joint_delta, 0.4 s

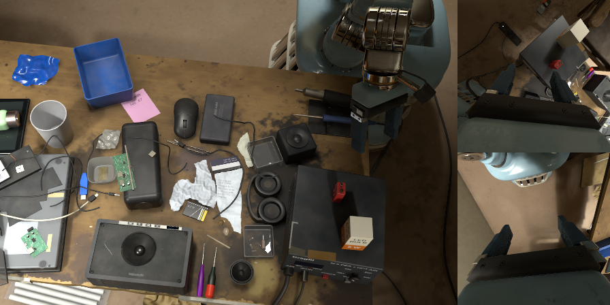R joints -87 23 -51 63 2 114 38, 313 6 294, 0 0 -100, 0 100 0, 94. L joints 71 -10 -1 69 -21 79 -129, 92 689 246, -15 43 -89, 82 56 13, 72. Torso joints 235. Camera 349 1194 1092, 2 -46 -89, -99 -10 3

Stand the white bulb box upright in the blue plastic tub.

L479544454479517379322500
